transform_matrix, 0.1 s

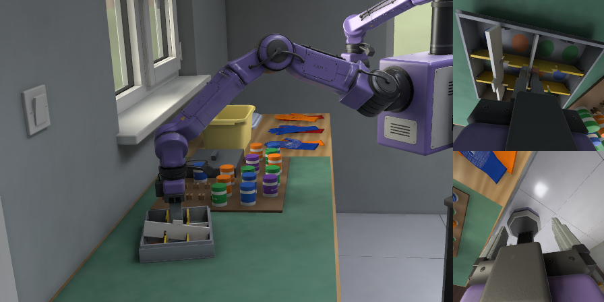R 513 -152 241, 0 0 -100, 0 -100 0, 94. L 250 754 46, 0 0 -100, 86 -51 0, 13. Base. Camera -914 1364 604, 80 -53 -28, -56 -83 -5
right matrix: 1.000 -0.001 0.000 0.513 -0.001 -1.000 0.000 -0.152 0.000 0.000 -1.000 0.241; gripper: 0.094
left matrix: 0.506 0.863 -0.002 0.250 0.863 -0.506 0.000 0.754 -0.001 -0.002 -1.000 0.046; gripper: 0.013
base: 0.000 0.000 0.000

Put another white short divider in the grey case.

right matrix: 1.000 0.000 0.000 0.513 0.000 -1.000 0.000 -0.151 0.000 0.000 -1.000 0.241
left matrix: 0.506 0.863 -0.003 0.250 0.863 -0.506 -0.002 0.754 -0.003 -0.001 -1.000 0.050
